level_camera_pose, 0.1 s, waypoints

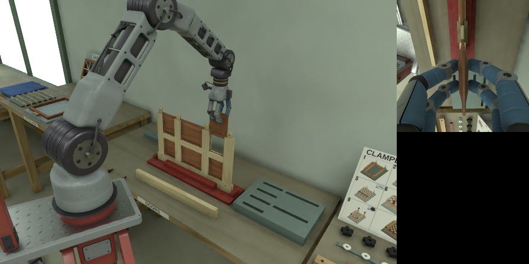R 91 511 1126, 0 100 1, 62 -1 78, 9, tips 19 -11 146, 18 13 147, -18 13 146, -18 -12 146. Base. Camera 872, 0 45 89, 100 -1 0
R523628532500600501562499578009t500500500i500500500m500500500r500500500 B500500500

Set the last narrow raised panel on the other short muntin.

R523640532500600500563500577000t500512495i500483492m500484493r500516493 B499500500
